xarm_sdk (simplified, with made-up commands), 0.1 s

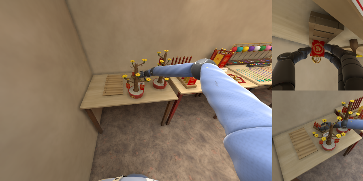R 1171 40 69, 66 49 -57, -64 77 -8, 38, tips 0 -31 176, 15 28 177, -15 31 178. Base. Head 3 41. Camera 142 1 721, 75 4 -66, 5 -100 0
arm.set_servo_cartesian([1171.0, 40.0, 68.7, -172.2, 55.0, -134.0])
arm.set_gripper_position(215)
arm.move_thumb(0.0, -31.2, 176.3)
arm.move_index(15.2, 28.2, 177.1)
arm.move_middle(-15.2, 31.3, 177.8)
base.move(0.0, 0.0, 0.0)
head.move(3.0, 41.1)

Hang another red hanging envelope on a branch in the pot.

arm.set_servo_cartesian([1170.3, 39.2, 97.6, -172.3, 55.0, -134.0])
arm.set_gripper_position(133)
arm.move_thumb(0.0, -27.2, 175.3)
arm.move_index(15.2, 28.0, 177.2)
arm.move_middle(-15.2, 27.7, 176.9)
base.move(-0.1, 0.0, 0.0)
